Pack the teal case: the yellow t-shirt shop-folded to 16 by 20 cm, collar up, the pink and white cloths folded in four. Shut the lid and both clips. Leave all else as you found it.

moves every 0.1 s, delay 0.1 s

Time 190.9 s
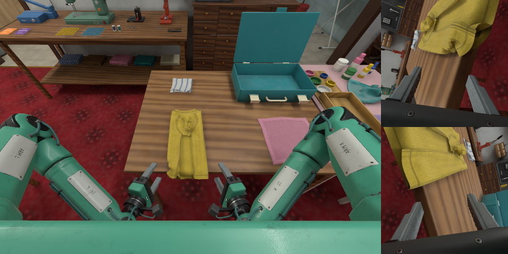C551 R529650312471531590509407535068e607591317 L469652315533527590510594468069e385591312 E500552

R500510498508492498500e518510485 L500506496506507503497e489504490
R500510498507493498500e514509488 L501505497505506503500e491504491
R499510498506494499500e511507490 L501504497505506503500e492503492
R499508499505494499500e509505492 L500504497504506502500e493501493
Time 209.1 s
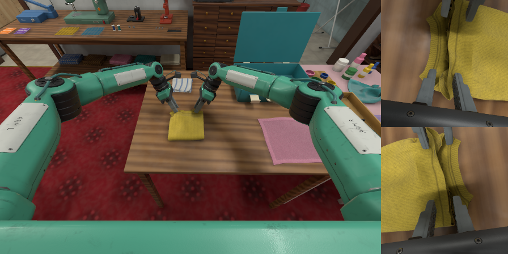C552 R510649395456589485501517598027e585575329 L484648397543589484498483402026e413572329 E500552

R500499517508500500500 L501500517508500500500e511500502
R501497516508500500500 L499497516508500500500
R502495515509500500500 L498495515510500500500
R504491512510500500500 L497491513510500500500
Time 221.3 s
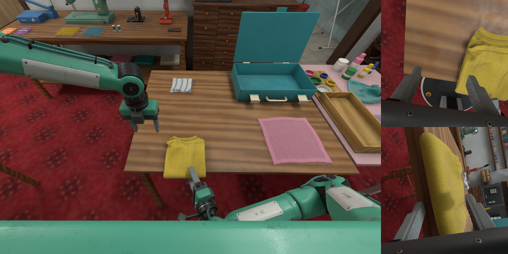C551 R499654313464520591500402522062e608629285 L456618343500600500600500499069e380525310 E500552

R489499500 L473495508500500501497
R491500499 L477496507e484508489
R493500499 L481497506e483513490
R496499499 L489498503e490511495
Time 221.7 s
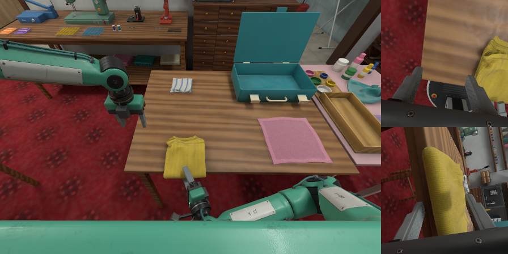C551 R496655313464520591500402522062e604631286 L448617346500600500600500499066e372528304 E500552

R499499499500501500500
hold
R502500499500500500490
hold
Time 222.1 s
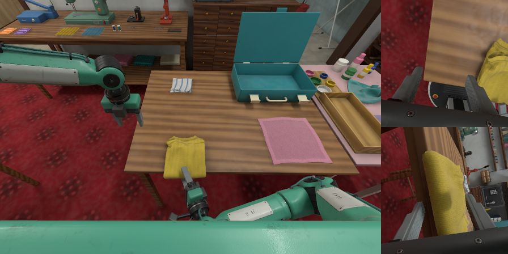C551 R495655313464520591500402522053e603631286 L447617346500600500600500499066e371529304 E500552

hold
hold
R500499499500500500489
hold
hold
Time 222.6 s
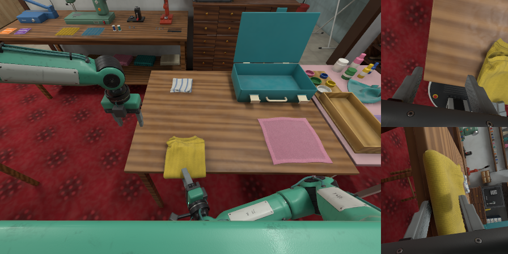C551 R495655313464520591500402522041e603631286 L447617346500600500600500499066e371529304 E500552

R501499500500500500489
hold
hold
R500500499500500500490
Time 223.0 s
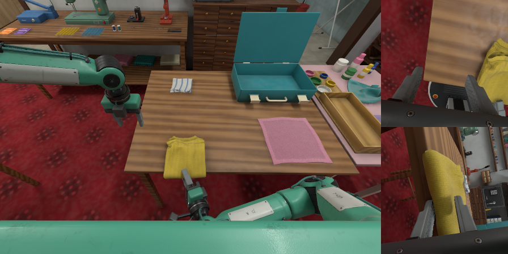C551 R495655313464521591500402522030e604631286 L447617346500600500600500499066e371529304 E500552

hold
R501499499500500500493
R501499499
hold
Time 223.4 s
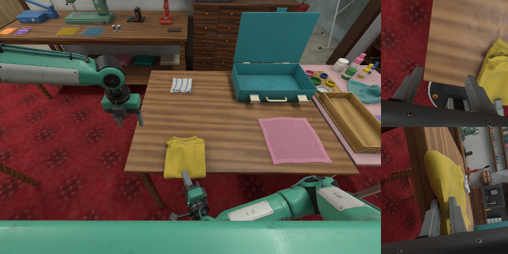C551 R495655313464521591500402522014e604631286 L447617346500600500600500499066e371529304 E500552

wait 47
R500499499501500500494
hold
R501499499500500500500
hold
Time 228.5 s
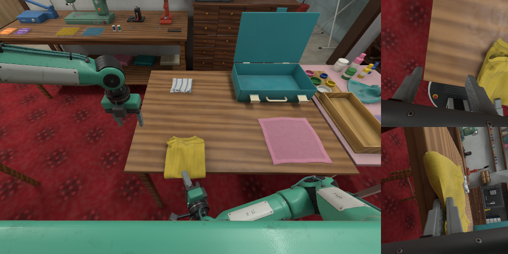C551 R495655313464520591500402522006e603631285 L447617346500600500600500499066e371529304 E500552

hold
R500500499
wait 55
R502499499 L502499499
hold
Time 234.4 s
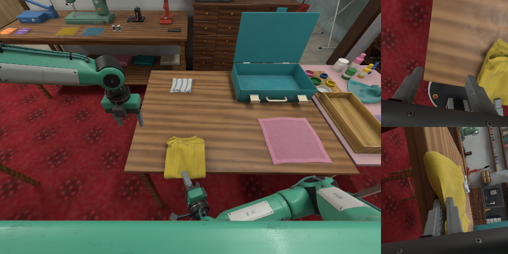C551 R496655313464520591500402522006e604631285 L447617346500600500600500499066e371529304 E500552

hold
hold
hold
R500496501497500500500
R500492502495500500500
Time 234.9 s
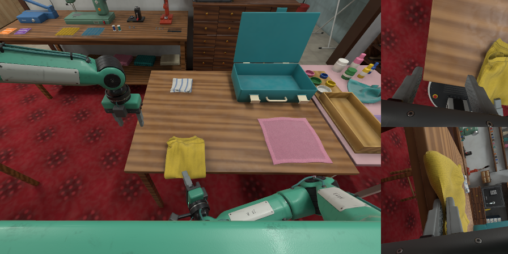C551 R496654313464523591500403525006e604631286 L447617346500600500600500499066e371529304 E500552

R501489502494500501500
R501488503493500501500
R500487503492500500500e501493510
R500487504491500500500
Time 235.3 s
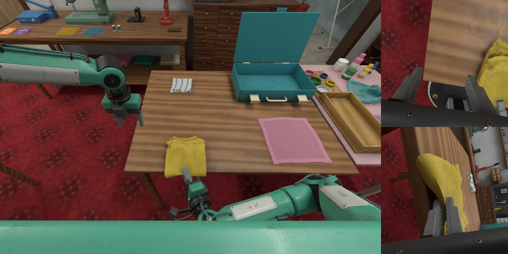C551 R496649315464531588500406534006e605629288 L447617346500600500600500499066e371529304 E500552

R500486505490500500500
R501485506490500500500
R501485506490500501500
R500484507489500501495
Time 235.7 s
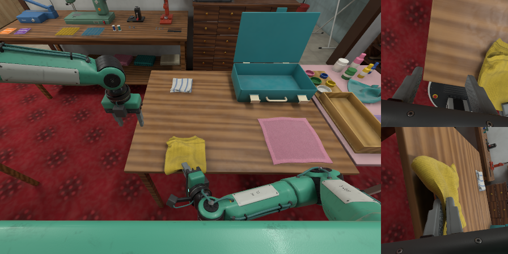C551 R496643317464544582501412548006e605626292 L447617346500600500600500499066e371529304 E500552

R500483508488500500500
R500482509487500500500e499485518
R501481511487500500500
R501481513486500500500
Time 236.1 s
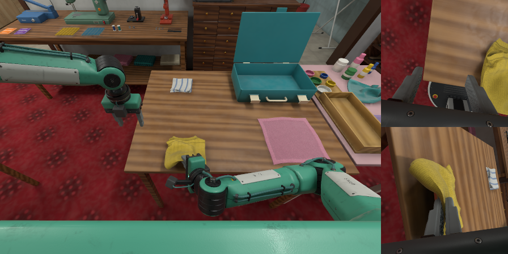C551 R496636322464559573501423563004e605620298 L447617346500600500600500499066e371529304 E500552

R500481514485499501500
R500480515485499501500
R501479516485500500500
R501479517484500500500
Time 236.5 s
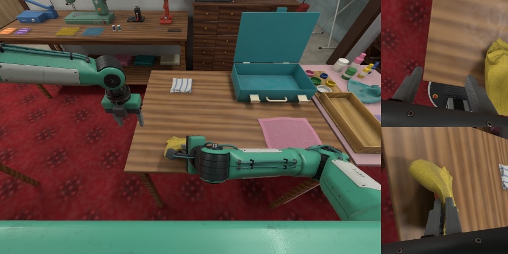C551 R496628329464573558501438579004e604613306 L447617346500600500600500499066e371529304 E500552

R501479517484500500500
R501478517484500500500
R502478517483499500500
R502477519482499501500
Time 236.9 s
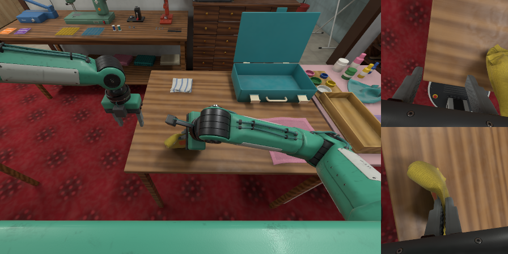C551 R496617338463586535501463593004e602604312 L447617346500600500600500499066e371529304 E500552

R502477519482500501500
R502477518482500500500
R502477517482500500500
R503478514483501500500
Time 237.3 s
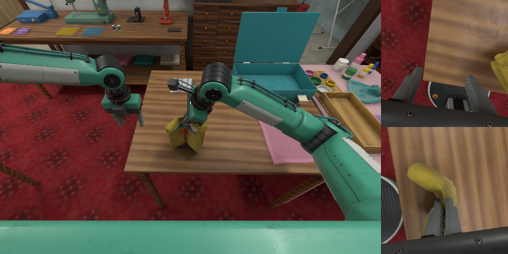C551 R497609345463592514501486599004e598597318 L447617346500600500600500499066e371529304 E500552

R505479512489507501500
R506480511495514501500 L501499499
R508481511498518501500
R509482510499518500500e503489504
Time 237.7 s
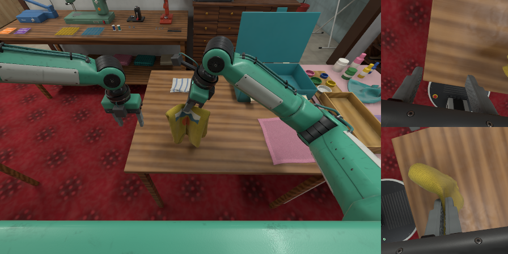C551 R499600351464593510519497598004e597593321 L447617346500600500600500499066e371529304 E500552

R510483510499518500500
R510484509498518501500
R510486509498518501500
R510488508499518500500
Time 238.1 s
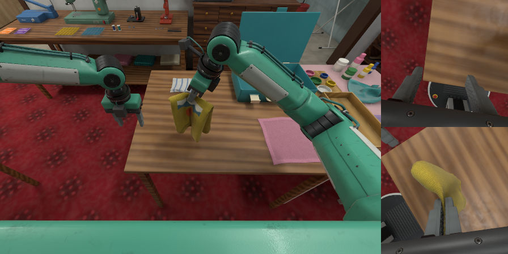C551 R503594356467593517544500590004e598589322 L447617346500600500600500499066e371529304 E500552

R509490509499518500500
R508491509499518500500e504487503
R507492509500517500500e509482503
R508492508501517500500e505485503
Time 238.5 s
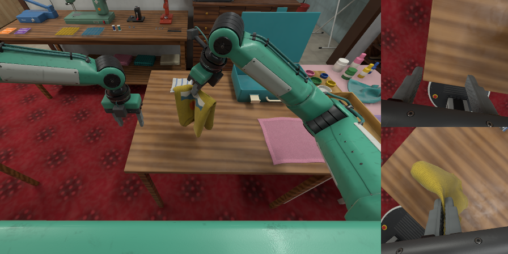C551 R506590360472593524566500575004e599583323 L447617346500600500600500499066e371529304 E500552

R507493508500516500500e500491503
R506493507500516500500e502487503
R506494507500516500500e504482503
R506494507500515500500e502486503
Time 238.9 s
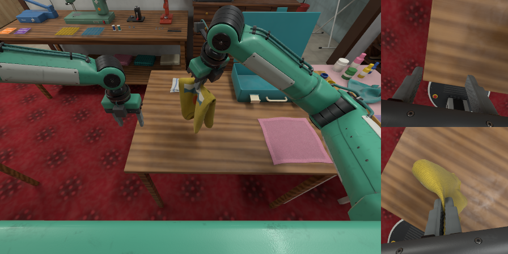C551 R509588364479593530582500557004e601577325 L447617346500600500600500499066e371529304 E500552

R506495506500514500500e500493502
R506495506500514500500e501489502
R505495506500514500500e501483503
R505495505500513500500e502487502
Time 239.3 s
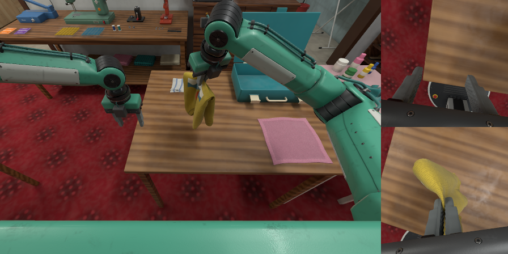C551 R511586367486593534593500538004e601571326 L447617346500600500600500499066e371529304 E500552

R505496504500512501500e498492502
R505497505500512500500e499490502
R504498504500511500500e500485502
R504497504500511500500e499487502
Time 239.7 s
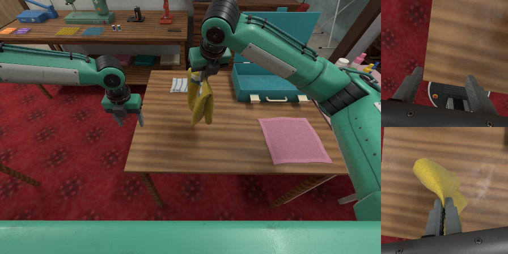C551 R513585369492593536598500521004e601566326 L447617346500600500600500499066e371529304 E500552

R504497503500510500500e497493502
R503498503500509500500e496497502
R503498503500508500500
R503498502500508500500e499493501
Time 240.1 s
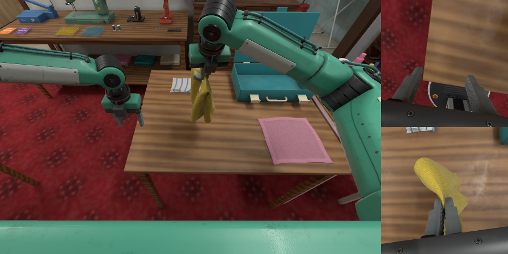C551 R514584371497593536600500507004e600564327 L447617346500600500600500499066e371529304 E500552

R502499501500507500500e500488501
R502499501501506500500
hold
R501498500500501500500e501496500
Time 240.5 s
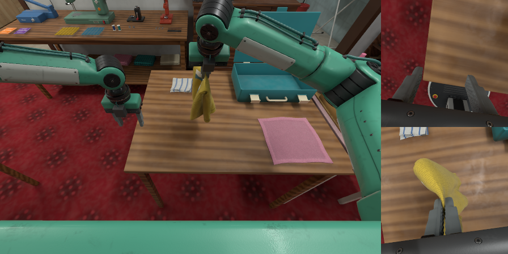C551 R515584372500593537600500499004e600560327 L447617346500600500600500499066e371529304 E500552

Re500498500
hold
hold
hold
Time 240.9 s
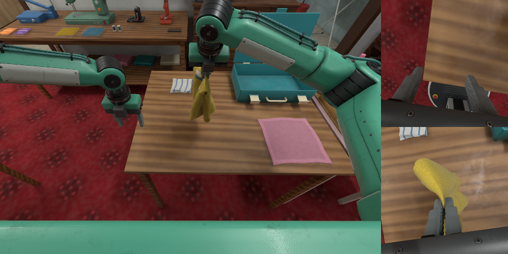C551 R515585372500593537600500499004e600560327 L447617346500600500600500499066e371529304 E500552

hold
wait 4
B501498500
B503491500
B506480499
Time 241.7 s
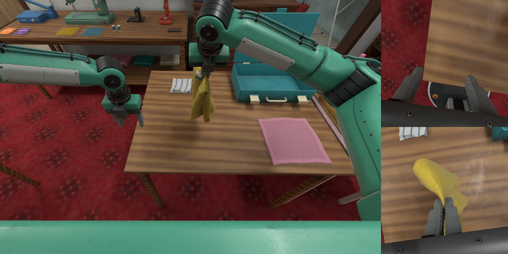C551 R515585372501593537600500499004e601561328 L448617346500600500600500499066e372529304 E500552

B509469499
B511460499
B514451498
B516444498
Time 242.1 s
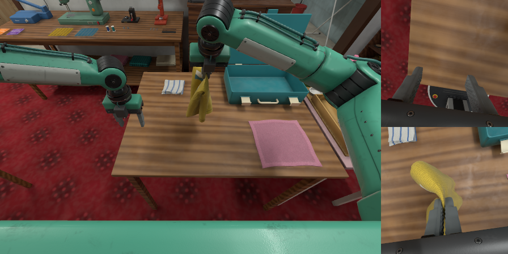C551 R516585373500593537600500499004e598561327 L448617346500600500600500499066e369529303 E500552

B518440498
B518438498
B518437498
R500499498 B518438498
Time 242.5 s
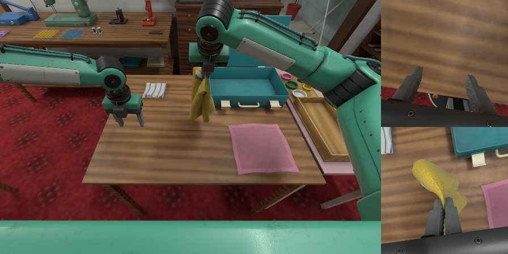C552 R515585372500593537600500499004e600561327 L447617346500600500600500499066e371529304 E500552

B517441498
B516447498
B514453498
B511461499
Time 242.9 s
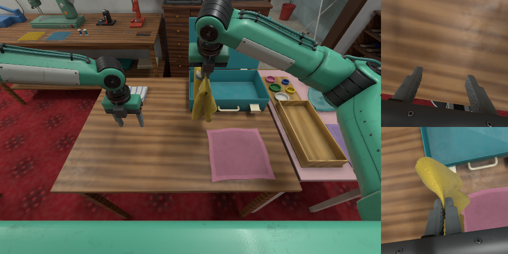C552 R515585372500593537600500499004e599561327 L447617346499600500600501499066e370529303 E500552

B508471499
B505482499
hold
hold
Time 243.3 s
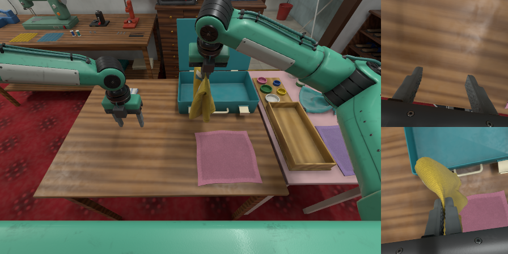C552 R515585372500593537600500499004e598560327 L447617345499600500600501499066e370529303 E500552

hold
hold
hold
hold
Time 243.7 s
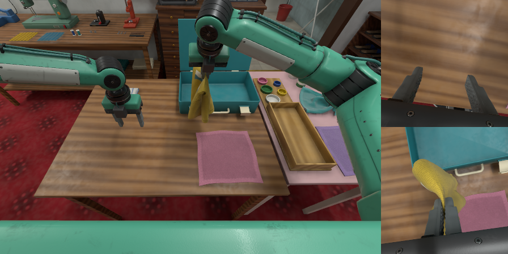C551 R515585372501593537600500499004e600561327 L447617346500600500600500499066e372529304 E500552

hold
hold
hold
hold
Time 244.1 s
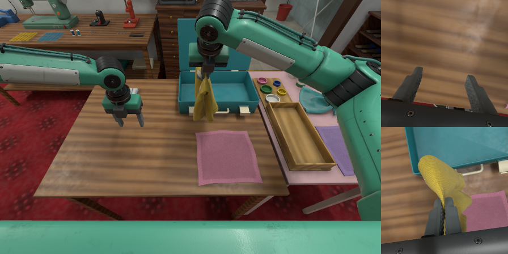C551 R515585372500593537600500499004e600561327 L447617346500600500600500499066e371529304 E500552

hold
hold
hold
hold
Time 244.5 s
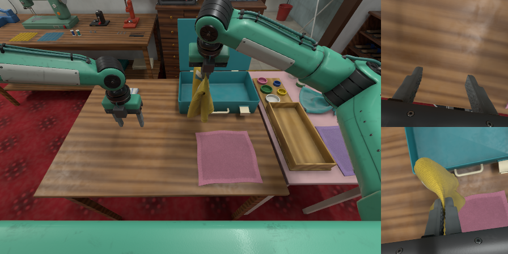C551 R515585372500593537600500499004e600561327 L447617346500600500600500499066e371529304 E500552

hold
hold
hold
hold
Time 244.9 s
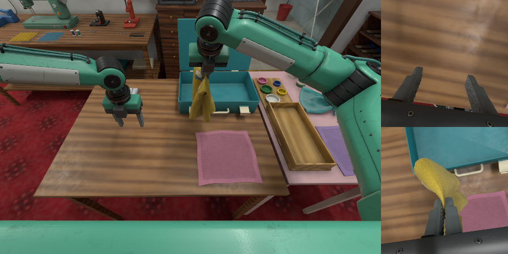C551 R515585372500593537600500499004e600561327 L447617346500600500600500499066e371529304 E500552

hold
hold
hold
hold
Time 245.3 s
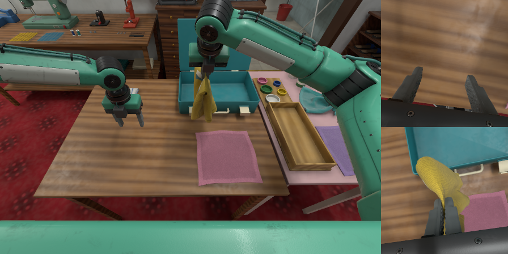C551 R515585372500593537600500499004e600561327 L447617346500600500600500499066e371529304 E500552

hold
hold
hold
hold
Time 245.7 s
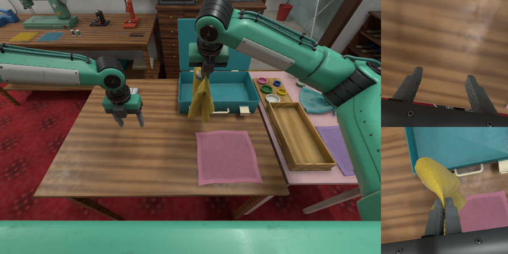C551 R515585372500593537600500499004e600561327 L447617346500600500600500499066e371529304 E500552

hold
hold
hold
hold
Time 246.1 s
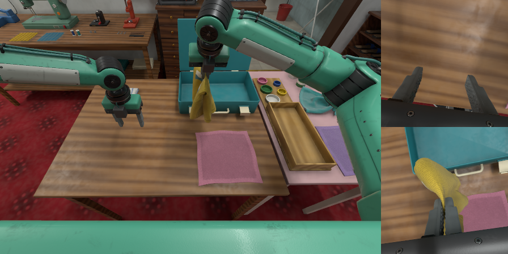C551 R515585372500593537600500499004e600561327 L447617346500600500600500499066e371529304 E500552

hold
hold
hold
hold
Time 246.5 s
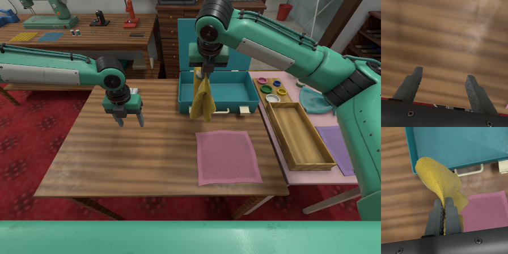C551 R515585372500593537600500499004e600561327 L447617346500600500600500499066e371529304 E500552

hold
hold
hold
hold
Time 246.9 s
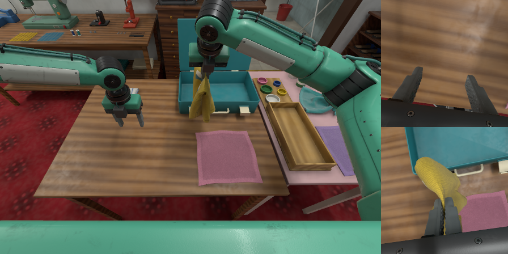C551 R515585372500593537600500499004e600561327 L447617346500600500600500499066e371529304 E500552

hold
hold
hold
hold
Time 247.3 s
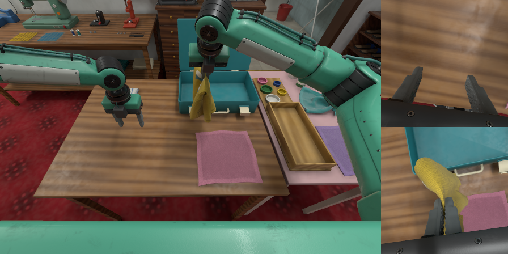C551 R515585372500593537600500499004e600561327 L447617346500600500600500499066e371529304 E500552

hold
hold
R502499505500500502500
R503499511500500503500
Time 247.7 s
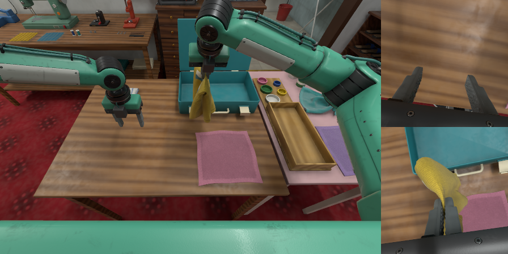C551 R515585373500593537600501499004e600561327 L447617346500600500600500499066e371529304 E500552

R503499516500500504500
R503499518501500505500
R503499521501500506500
R504499523500500507500
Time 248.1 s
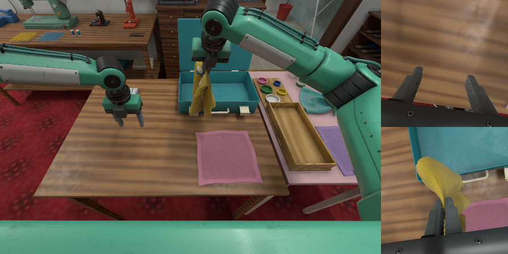C551 R516585382493593537600508499004e601563327 L447617346500600500600500499066e371529304 E500552

R504499525500500508500
R503500527501500508500
R503500528501500509500
R503500528500499509500
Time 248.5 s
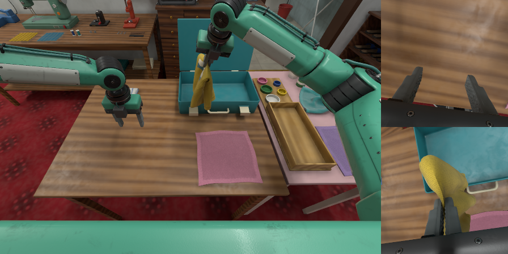C551 R517585394482591537598520499004e601566326 L447617346500600500600500499066e371529304 E500552

R503499528501499509500e497504501
R502500528501500509500e496504501
R502501527501500510500
R502503526500500511500
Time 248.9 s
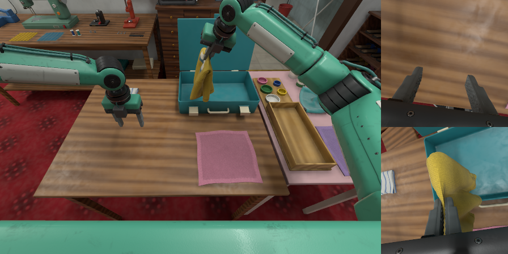C551 R518586406469588537594533500004e600568326 L447617346500600500600500499066e371529304 E500552

R502506525500500511500
R501509523501500511500
R500512521501500511500
R500513519500500510500
